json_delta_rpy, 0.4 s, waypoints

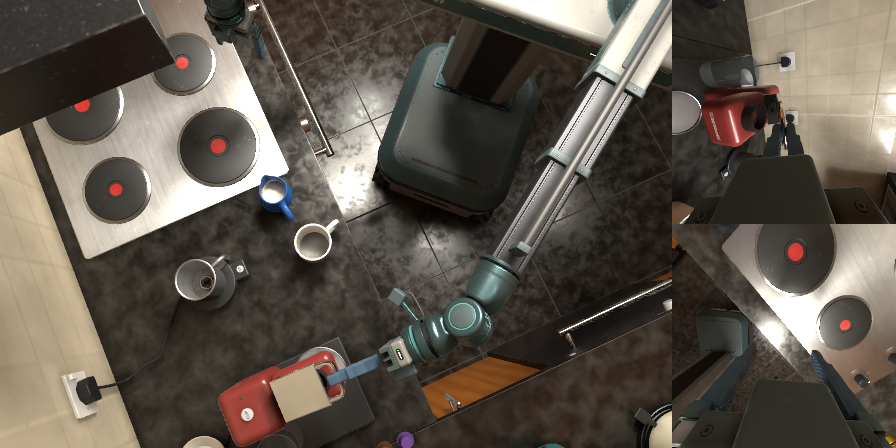R 348 -561 175, 0 0 -100, 0 -100 0, 80. L 895 -135 332, 66 -67 -34, 24 -24 94, 8. Camera 803 -171 1353, -14 -6 -99, -36 93 0

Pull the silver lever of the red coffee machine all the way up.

{"right": {"position": {"x": 0.5, "y": 0.1, "z": -0.7}}, "left": {"position": {"x": 33.0, "y": -30.2, "z": 40.0}, "rotation": {"roll": -6.9, "pitch": -6.6, "yaw": 0.7}, "grip": 0.06}}
